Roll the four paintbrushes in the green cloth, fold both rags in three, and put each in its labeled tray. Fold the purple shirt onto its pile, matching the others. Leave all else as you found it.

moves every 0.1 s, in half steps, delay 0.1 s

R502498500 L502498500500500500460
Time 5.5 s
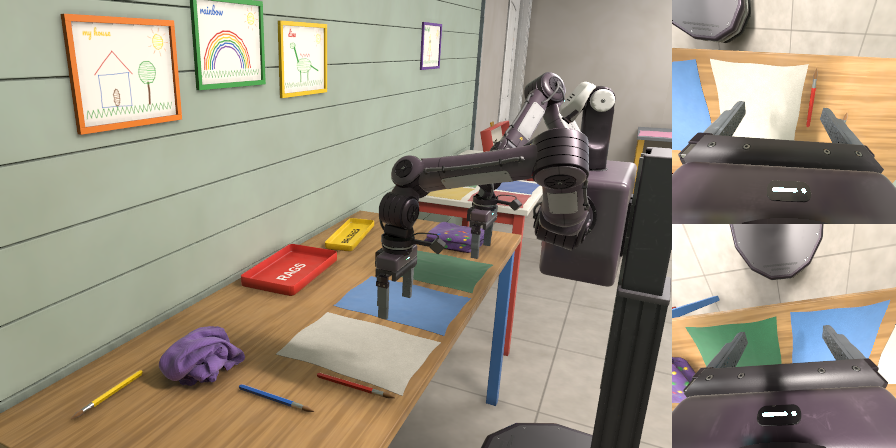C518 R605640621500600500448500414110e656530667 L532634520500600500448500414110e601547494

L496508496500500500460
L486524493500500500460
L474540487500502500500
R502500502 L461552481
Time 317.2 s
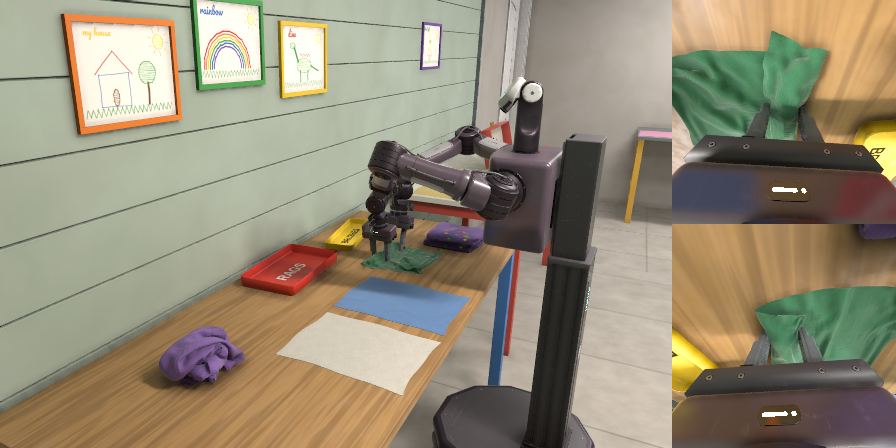C518 R553676720490598484586500448040e625581759 L540676697510598516415500552040e536573618

L498498500
R498498500 L498498500
R498498502 L498500500
R498500502 L498498502
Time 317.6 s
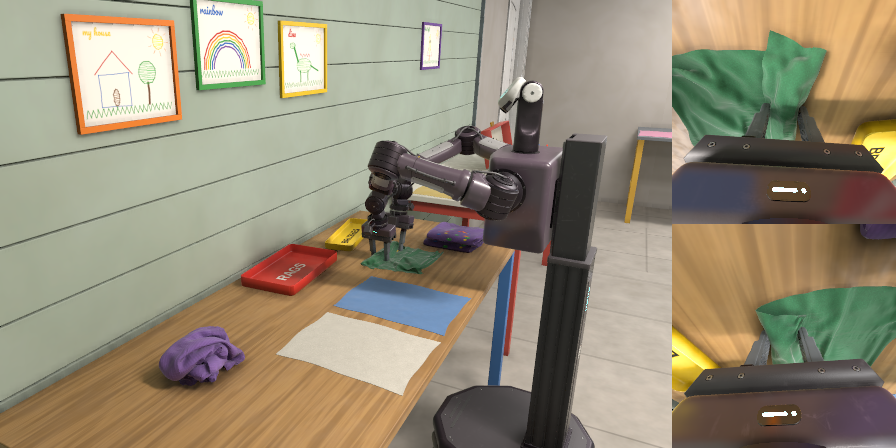C518 R553675720490598484586500448040e624581759 L539675697510598516415500552040e536573618

R498500500
R498498500 L498500500
R498498500 L498500500
R498498500 L498498500
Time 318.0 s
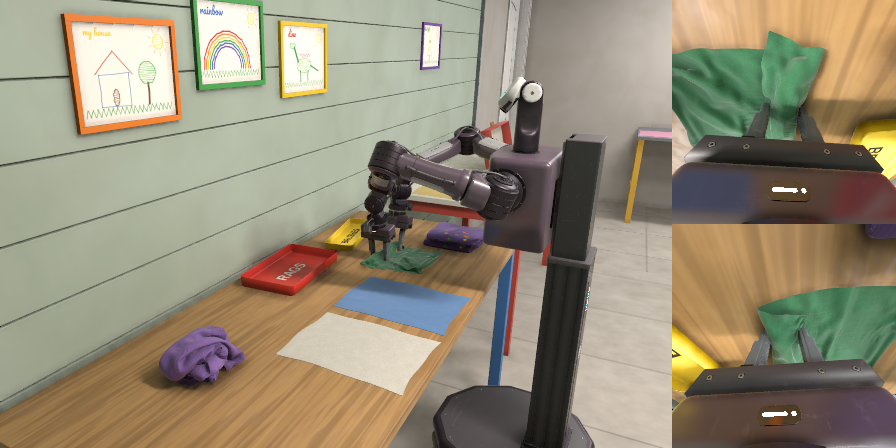C518 R552676721490598484586500448040e624581759 L538675698510598516415500552040e536573619

L498498500
R500498500 L498500500
R500498500 L500500500
R500498500
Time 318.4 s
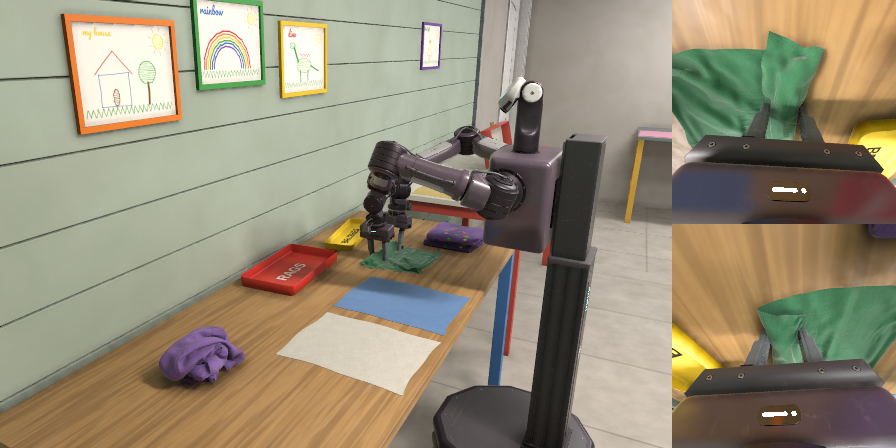C518 R552675721490598484586500448040e624581759 L538675698510598516415500552040e536573619

hold
hold
R502500498500500500497
R502500498500500500509
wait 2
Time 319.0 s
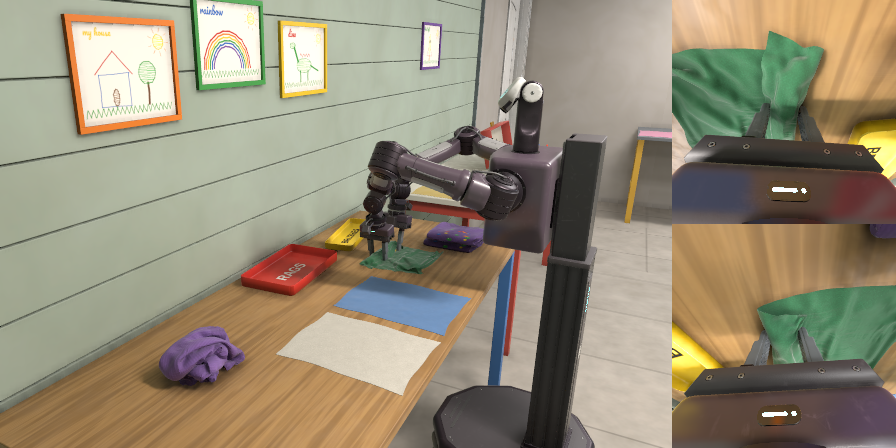C518 R552676721490598484586500448040e624581759 L538676698510598516415500552040e536573619

R502498500500500500497
L500498500500498500497
L502498500500500500496
L502498498500500500509
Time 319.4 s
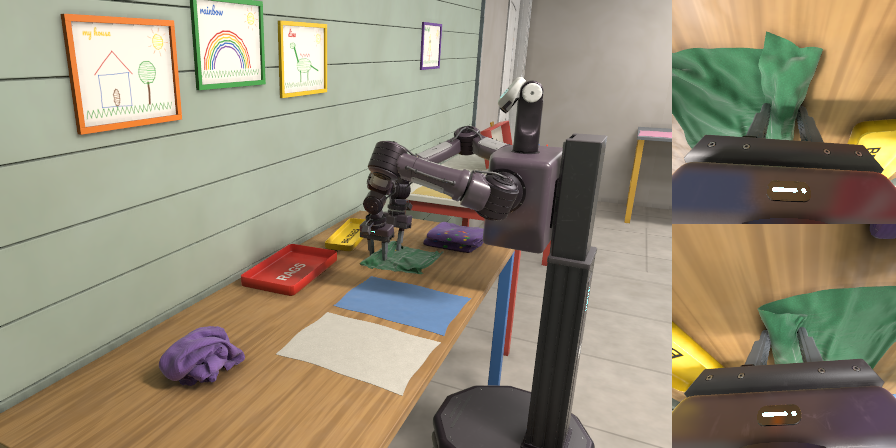C518 R552676721490598484586500448039e624581759 L537676698510598516414500551038e536573619

hold
R500498498500500500497 L502498498500500500497
hold
R502500498500500500497
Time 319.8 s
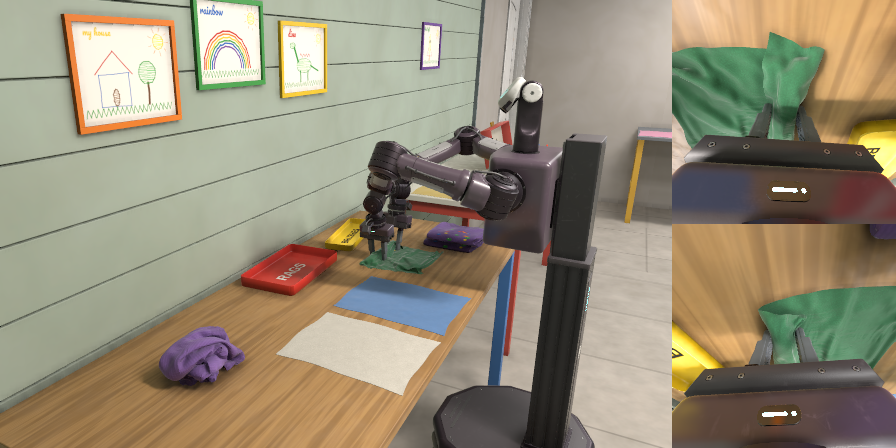C518 R551675721490598483586500448032e624581759 L538675698510598516414500552034e536573619

L500500500502500502497
R502498498500500500497 L500500500502500502497
L502498498500500500500
hold
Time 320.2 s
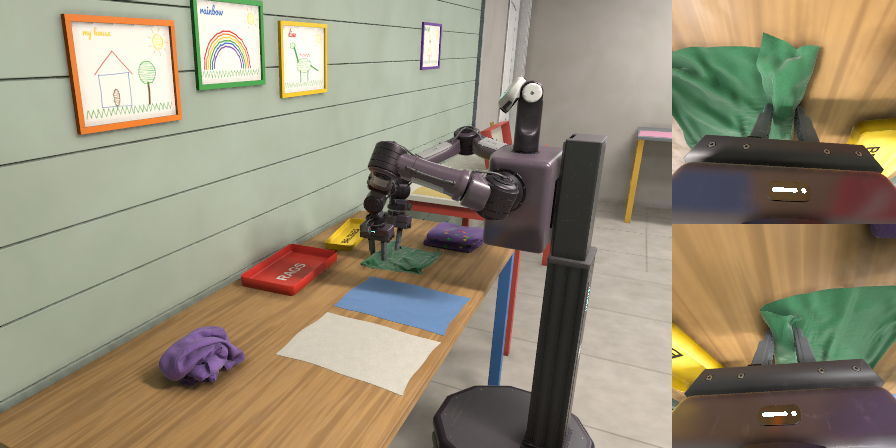C518 R552676721490598483586500448027e623581759 L538676698509598516414499552031e536573619

L500498498500500500509
hold
L502500498500500500490
L502500498500500500490
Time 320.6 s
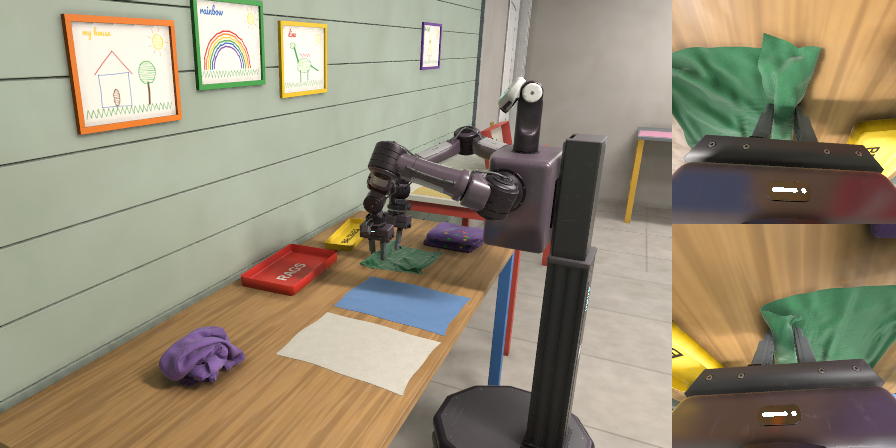C518 R551675721490598483586500448027e623581759 L537675698510598516414500552029e536573619

L502498498500500500497
hold
hold
hold
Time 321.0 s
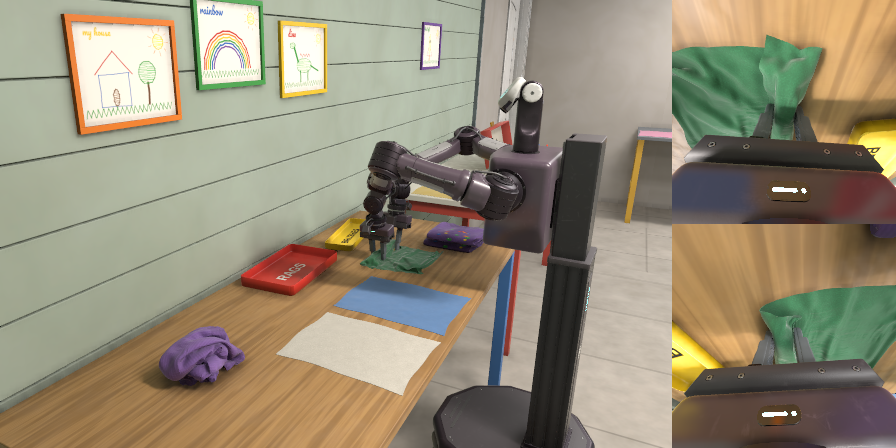C518 R551675721490598483586500448027e623581759 L538675698510598516414500552027e536573619

hold
hold
hold
hold
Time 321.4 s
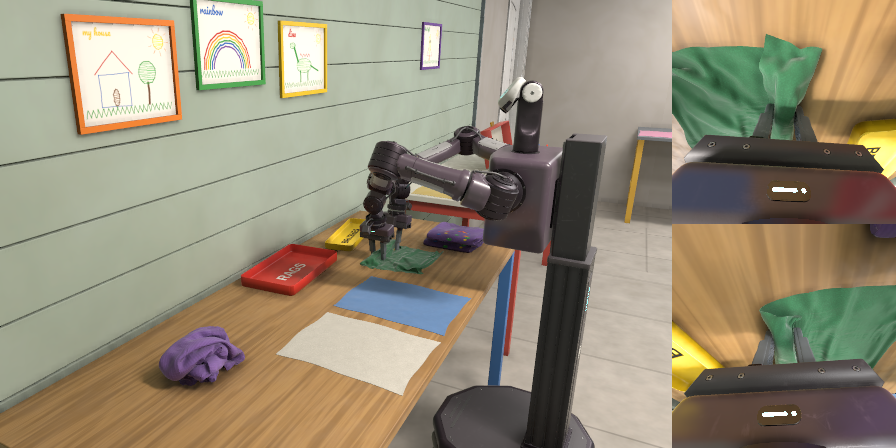C518 R551675721490598483586500448027e623581759 L538675698510598516414500552028e536573619

hold
hold
hold
hold
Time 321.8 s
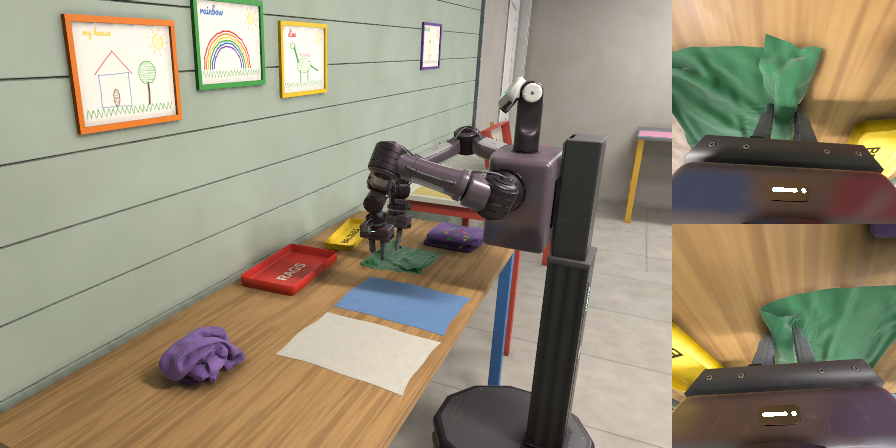C518 R551675721490598483586500448027e623581759 L538675698510598516414500552028e536573619

R502498498502500502497 L502498498502500502497
R504496498509500514496 L504496498509500514509
R506492498517500525509 L504492498517500525500
R508490498519500531500 L506490496519500529500
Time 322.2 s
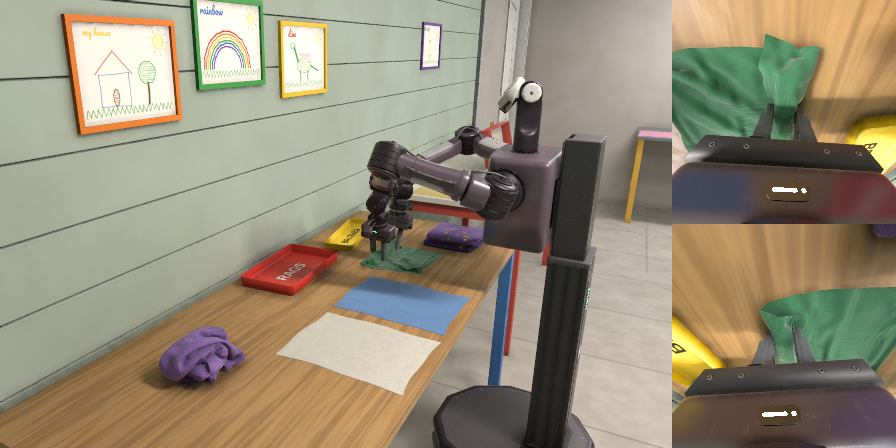C518 R552675721484598488585508449027e625581760 L538675698503598520415492552027e536573618

R506490496519500531500 L506490496519500531500
R504492496519500531497 L504492496519500531500
R504492498519500531500 L504492498519500531500e502492494
R504492496519500531500 L504492498519500531500e502494502
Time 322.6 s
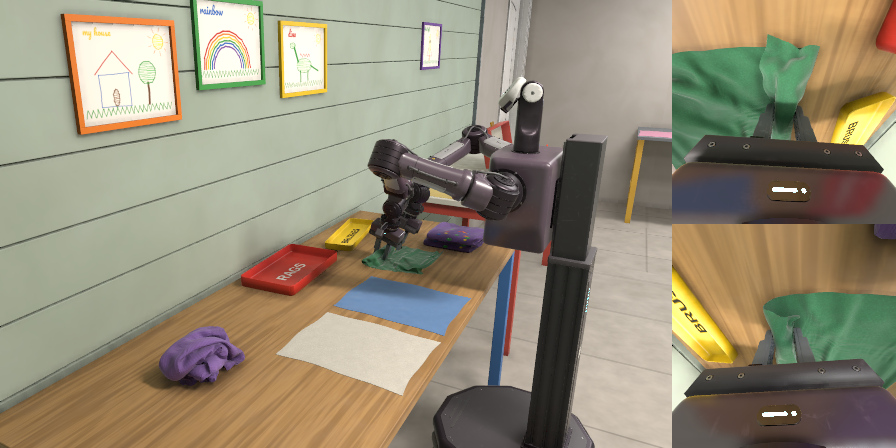C518 R553673720461592502580535452026e632581763 L539673697480592534420465548027e536571612

R506492496519500531500 L506492496519500531497e500500504
R506494496519500531500 L506494496519500531496e500504510
R504494496519498531500e506508504 L506494496519500531509
R504494496519498531500 L504494498519500531500e494524512
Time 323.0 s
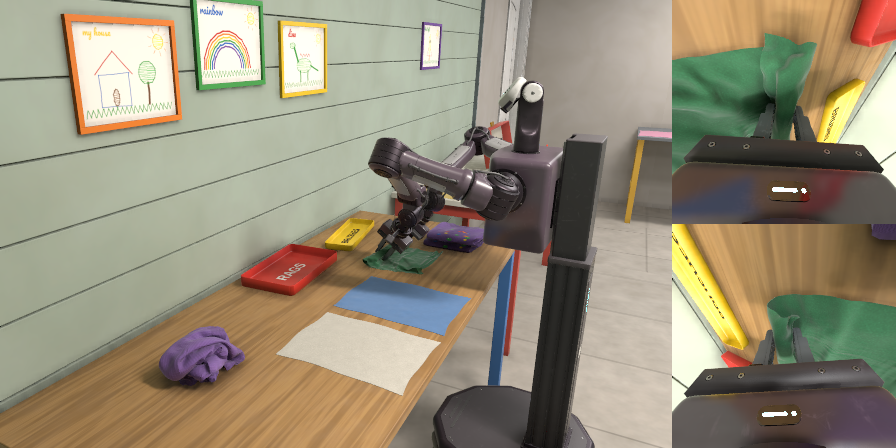C518 R554672720440579514569560458025e635583765 L540672697460579546431440542027e536570613

R504492496519500531500 L504494496519500531500e490538508
R506494494519500531496 L504494496519500531500
R504494494515500523509 L504496498515500523497
R502496498506500512500 L504496500508500512500
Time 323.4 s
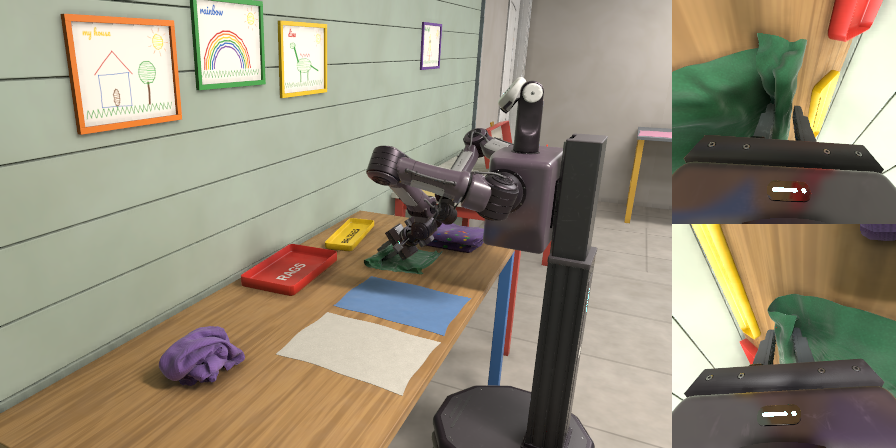C518 R554671719424560524553579468025e635585766 L540671696444561556447421532026e535576616

L502498498
L502500498500500500509
hold
hold
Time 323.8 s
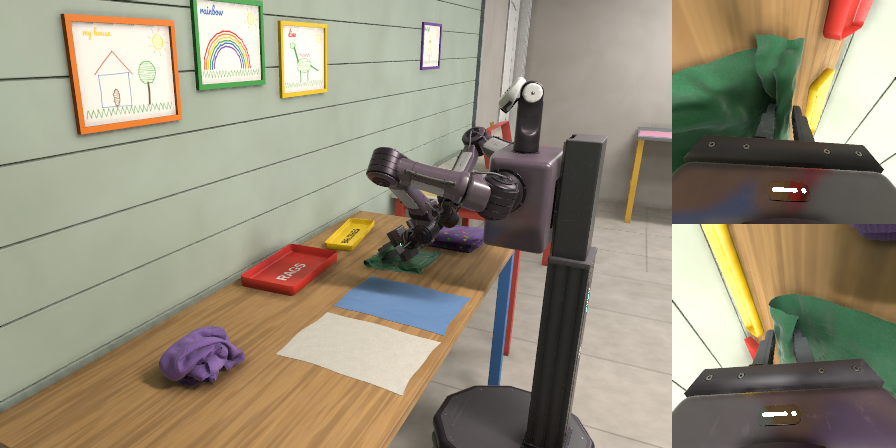C518 R554671719422558524550581470024e634583765 L540671696442558557450419531023e535577618

hold
hold
hold
L502498498500500500497
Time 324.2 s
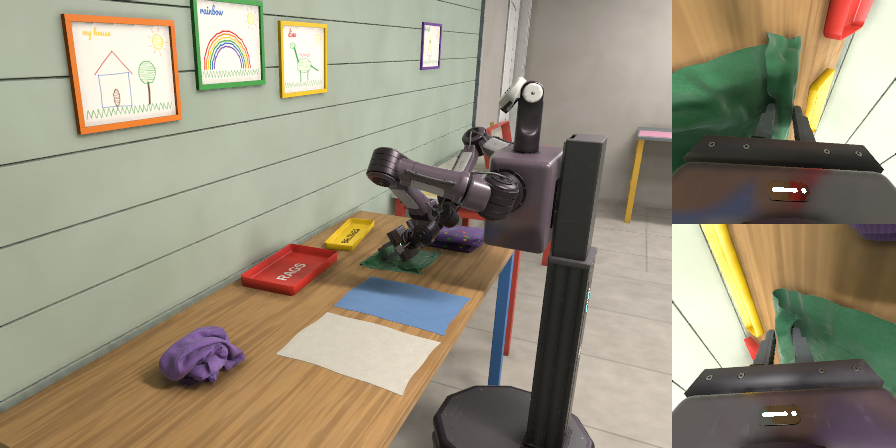C518 R554671719422558524550581469024e634583765 L540671696442558557450419531025e535577618

L502498498500500500509
hold
hold
hold
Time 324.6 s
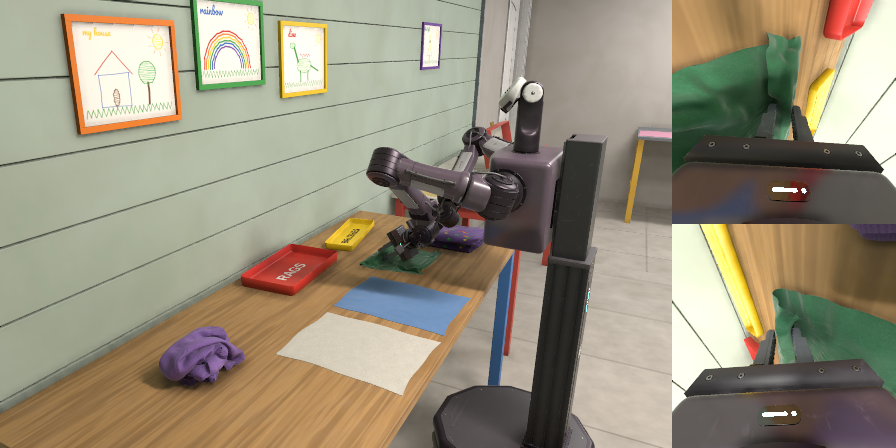C518 R554671719422558524550581469024e634583765 L540671696442558557450419531022e535577618

hold
R512484492496500494536 L514484493496500494536
R522470487491500486500 L522470487491500486500
R516474493489500480500 L514472489489498480500
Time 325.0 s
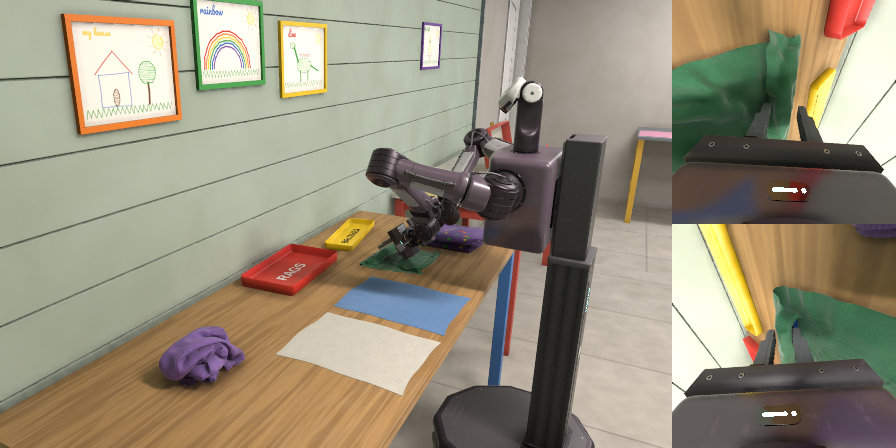C518 R556669718424561523553578468024e636585766 L542669695444561556447422533045e535577616

R504486500487500474500 L504486498485498477500
R496494504485502473500 L496494502483500475500
R496498502483502473500 L494496502483500473500
R496496500483500473500 L496496502485500473500e501488482
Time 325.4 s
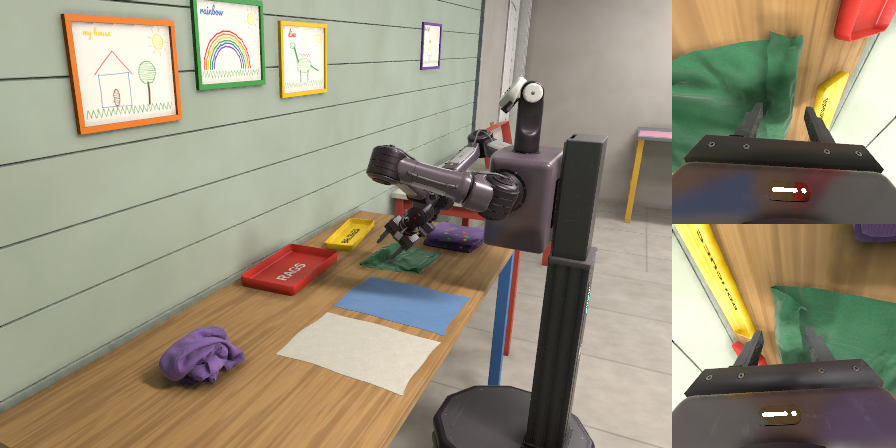C518 R556666718437576516566563460060e639586767 L543666695457576548434437540060e534574610

R496494502485500473500 L498496502485500473500
R498494502485500473500 L498494502483500473500
R498494500483500475500 L498494500483500475500
R496494500483500475500 L496494500483500475500
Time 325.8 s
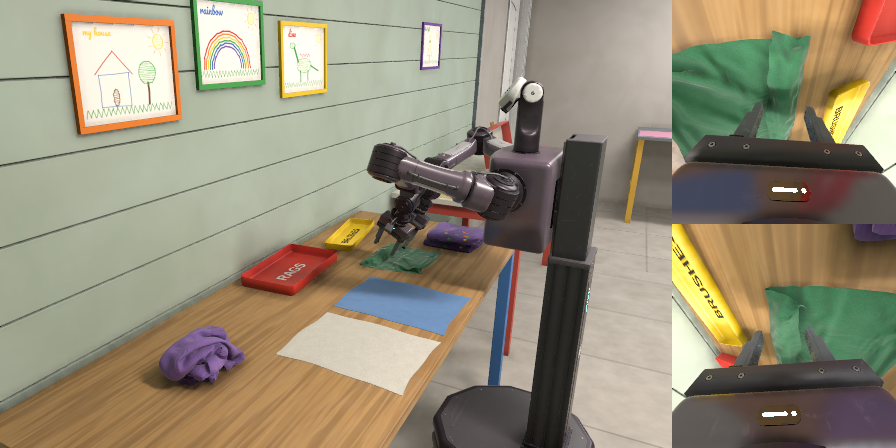C518 R556665719454589506577543453060e637583766 L542665696474589538422457547060e534572607

R496494502483500473500 L498494502483500473500
R498494502483500473500 L498494500485500473500
R498494500485500475500 L498494500485500475500
R498494500485500477500 L498494500485500477500
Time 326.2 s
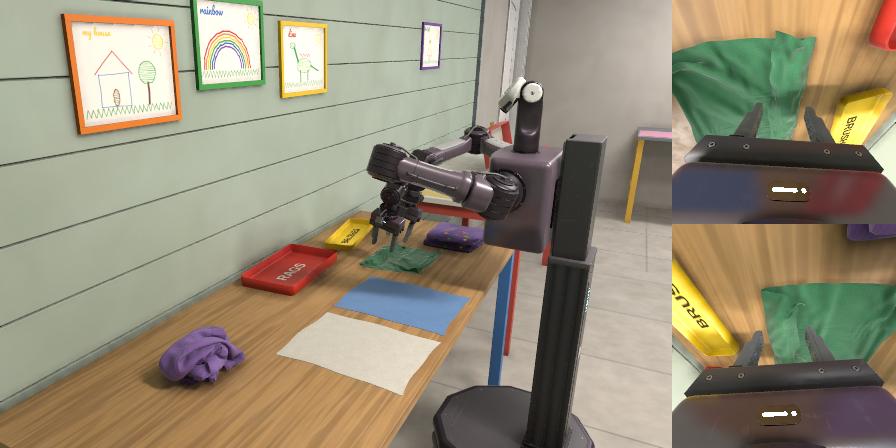C518 R555664719473596494584520449060e634582764 L541664696493596526416480550060e534573608

R498494500487500478500e471492483 L500492502487500478500e505496528
R500494500489500482500 L500494500489500482500
R500494500494500488500 L500494500491500486500
R502496500496500494500
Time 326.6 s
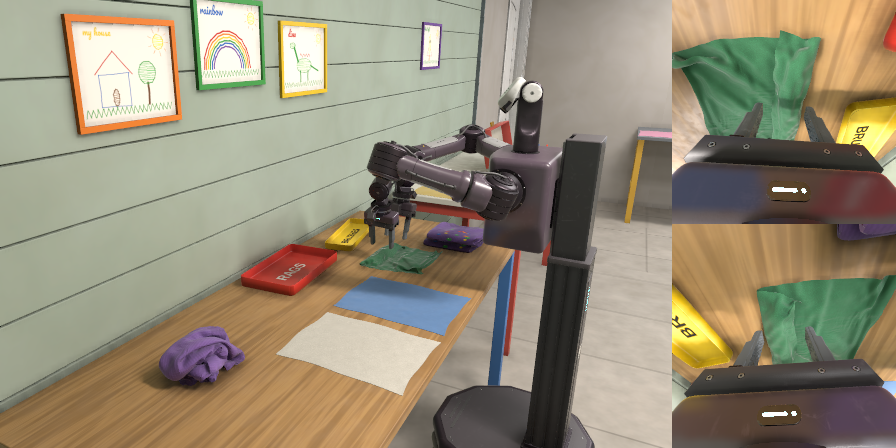C518 R554663720488598485586502448060e628580762 L540663697508598517414498551060e535572612

hold
hold
hold
R518500489504500498464 L514500487498500502462
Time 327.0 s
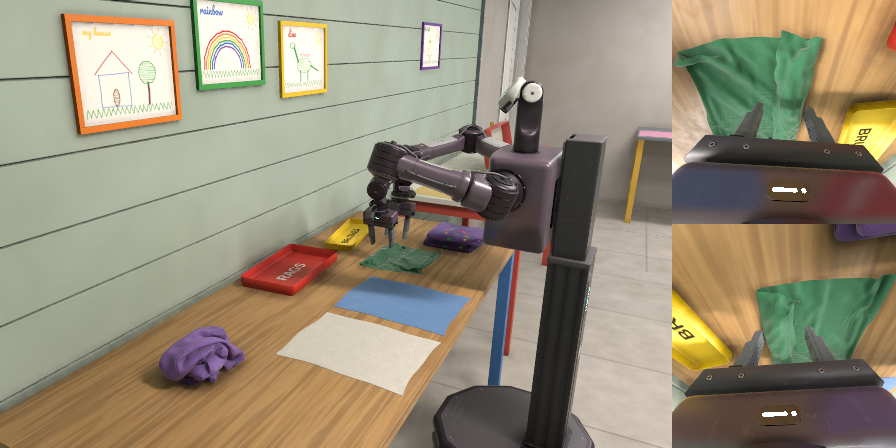C518 R554663720490598483586500448060e628580761 L540663697510598516414500552060e535572614

R535500481506500496500 L529500475496500502500
R551498474506500496500e508490502 L543498466494500504500
R561498470508500496500e510476500 L553498460492500506500
R567498468508500496500e508472496 L557498458492500506500
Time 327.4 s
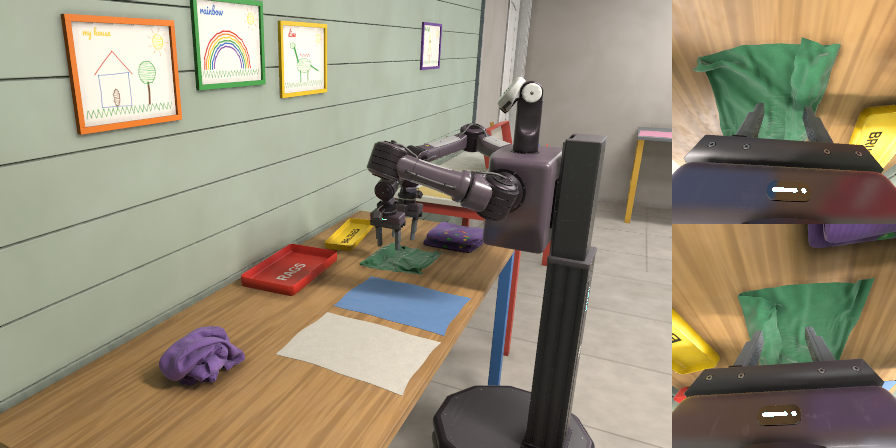C518 R562663716492599487586500448054e629579762 L547663691507599513414500551048e535572612

R567498468508500494500e506474496 L555500458492500504500
R565500468508500494500e502472492 L553500458490500504500
R565502468510500494500e498478492 L555502458490500504500
R563510468510500494500e490492492 L553512460492500504500
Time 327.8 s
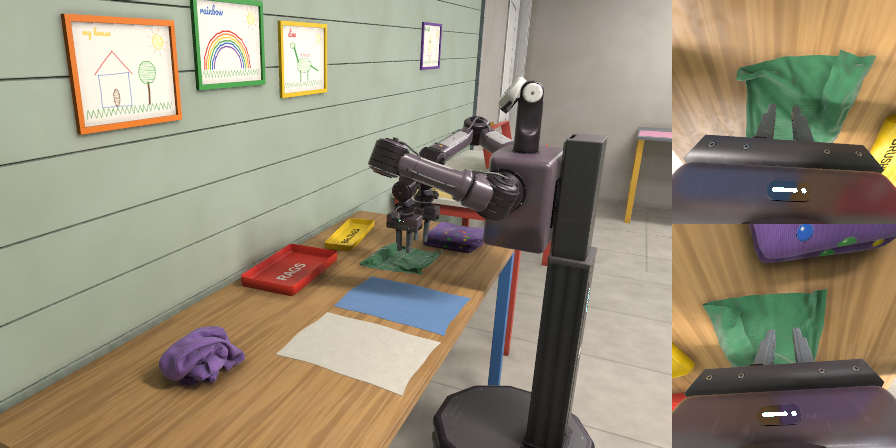C518 R577663709496600494585500448024e631573761 L559663682503600506414500551022e536570611

R555522472508500494500e482492487 L545526466492500504500
R539538481506500494500e475490483 L531540477492502504500
R522546487504500496500e471504485 L520546487
R510542494 L510540496498500500500
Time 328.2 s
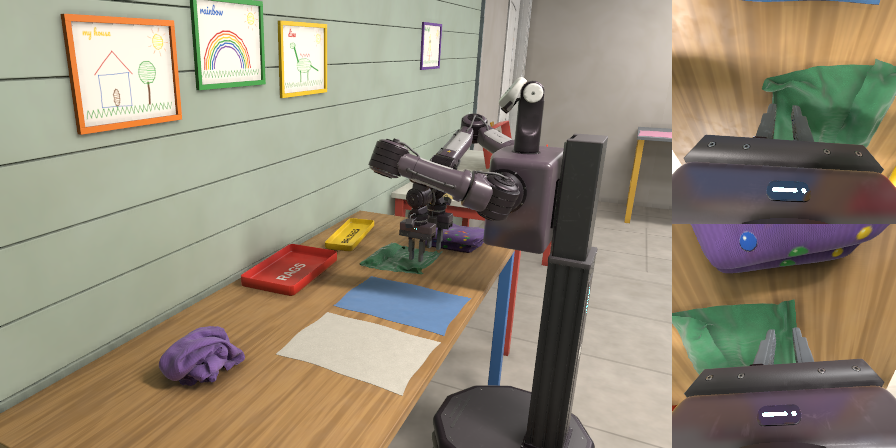C518 R587670704500600500585500448024e628570758 L567670676500600501415500552022e536571615

R502532498 L502532498
R502518498 L502516498
L502504498
hold
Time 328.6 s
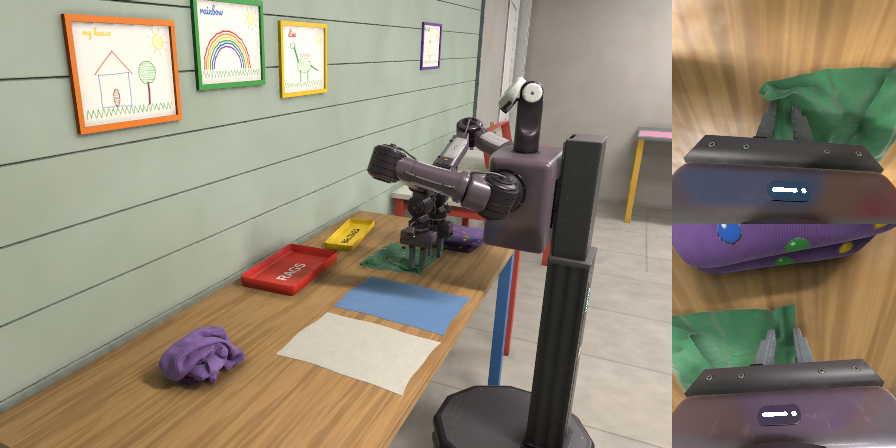C518 R588676703501600500585499448024e625573757 L568676676500600500414500552022e536575618

hold
hold
R500500500
R502502500 L502500500
R502504498 L502502498
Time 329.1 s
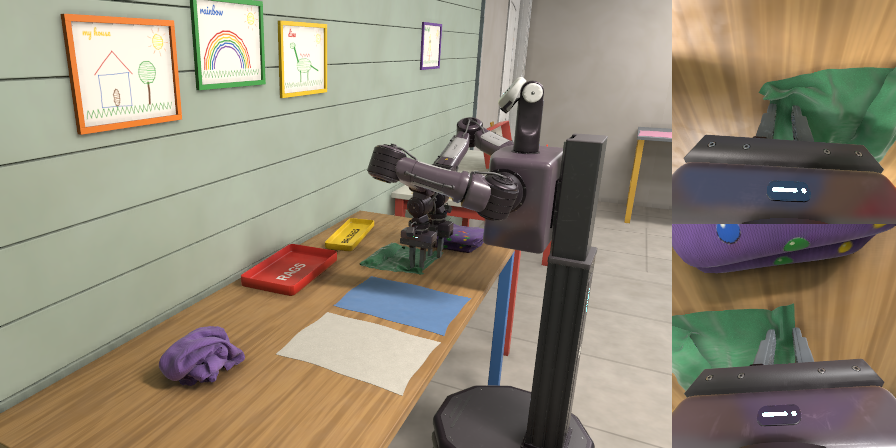C518 R588676703501600500585499448024e625574757 L568676676500600500415500552022e535575618

R502504498
hold
hold
R502500500502500500497 L500500500500500500497
R502502500500500500508 L500502500500500500496
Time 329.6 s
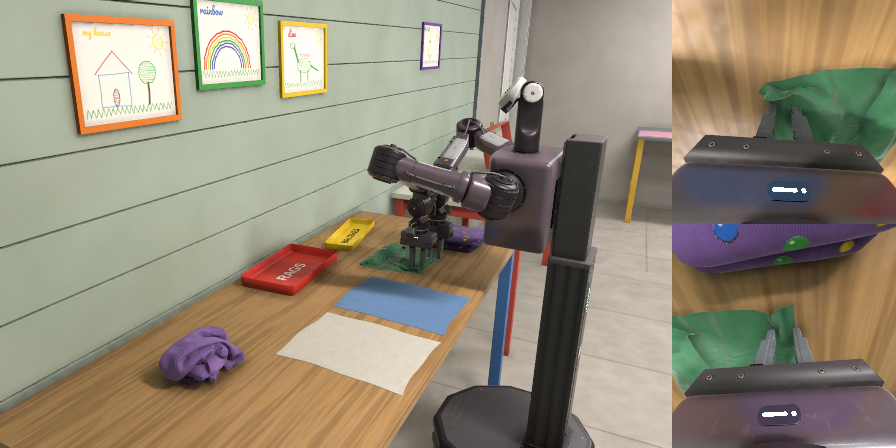C518 R588677703501600500585499448024e624574757 L568676676500600500415500552022e535575618

L502502498500500500508
R502504498500500500500
R502504498502500500497 L502502500
hold
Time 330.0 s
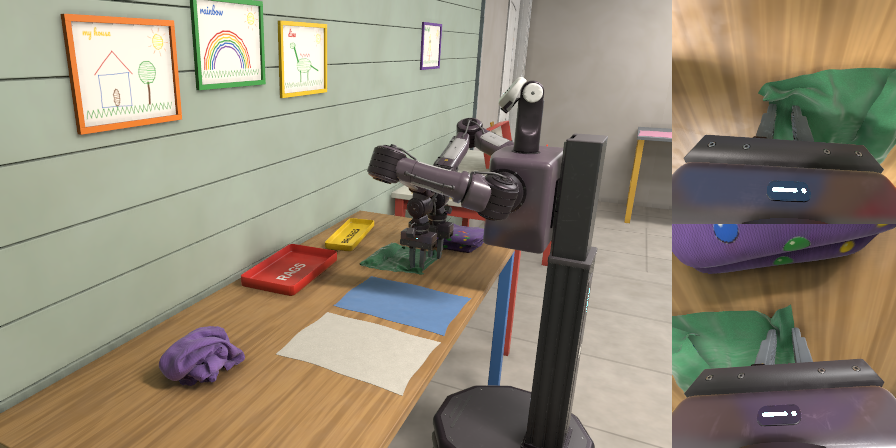C518 R588677703500600500585500448022e624574757 L568677676500600500415500552022e535575618

L502504498
R502504500498500500508
R500504500500500500497 L500504500500500500497
hold
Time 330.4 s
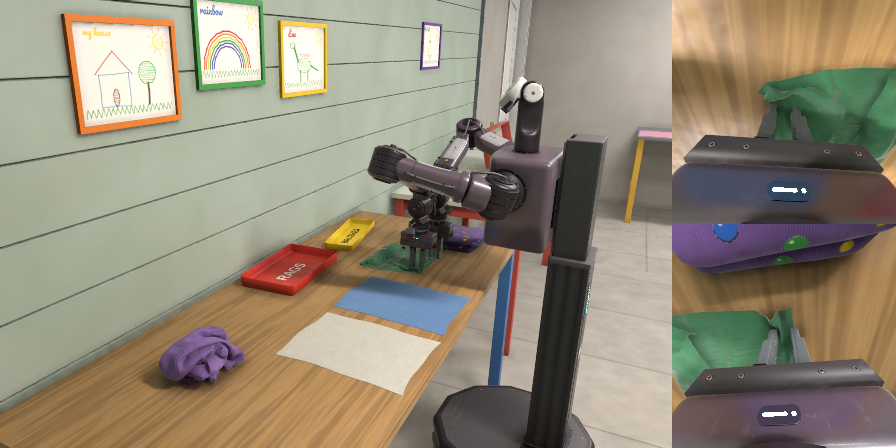C518 R588677703500600500585500448019e624574757 L568677676500600500415500552020e535575618

hold
R502502500500500500508 L500504498500500502496
R502504500 L500504498500500502508
R502504500500500500497 L502504498500500500497
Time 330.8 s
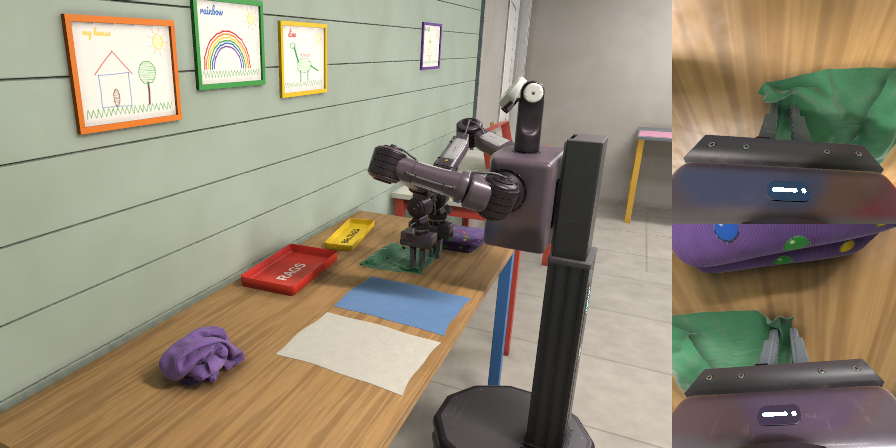C518 R588677703500600501586500448016e624574757 L568677676500600500415500552016e535575618

hold
hold
R502504498500500500496
L500506498500500500497
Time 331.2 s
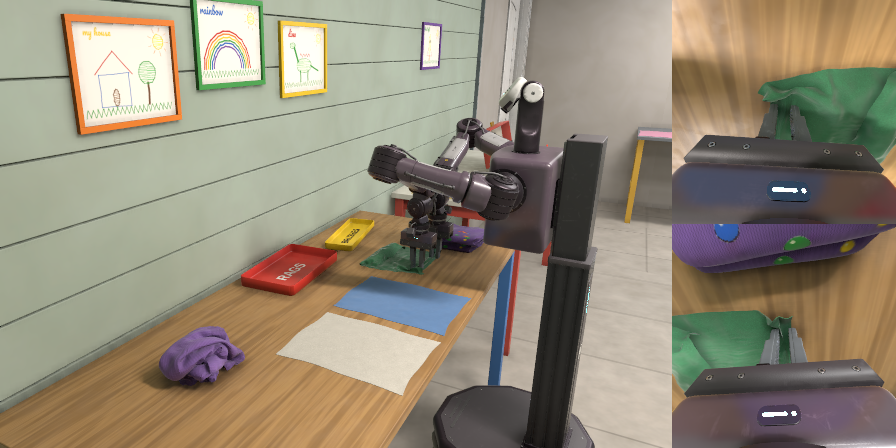C518 R588677703500600500586500448013e624574757 L568677676500600500415500552014e535575618

R502504500500500500497
L500504498500500500497
R502504500500500500497
L500504500500500502497
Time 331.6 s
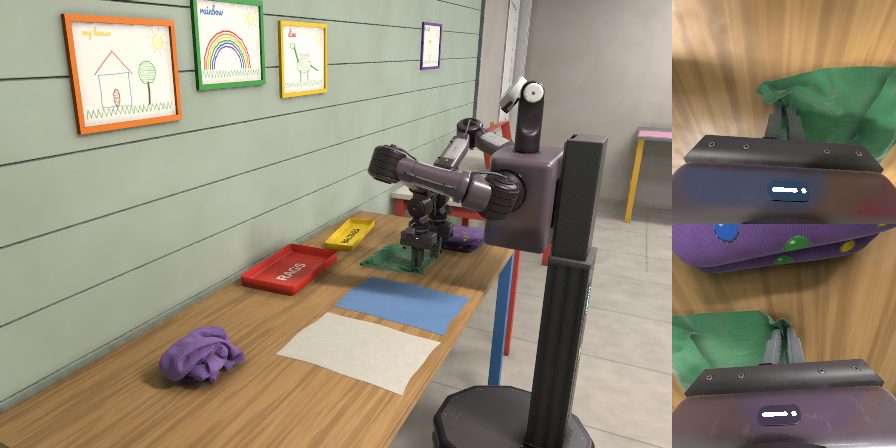C518 R588677703500600500586500448008e624574757 L568677676500600500415500552007e535575618

R502504498500500498497
L502504498
hold
R502506500500500500508
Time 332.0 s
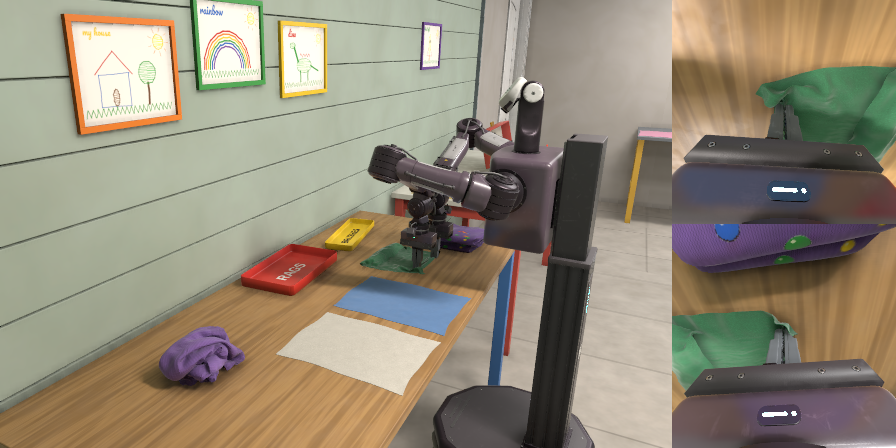C518 R587677703501600500586500448002e624574757 L568677676500600500415500552002e536575618

hold
R502504500
hold
hold
hold
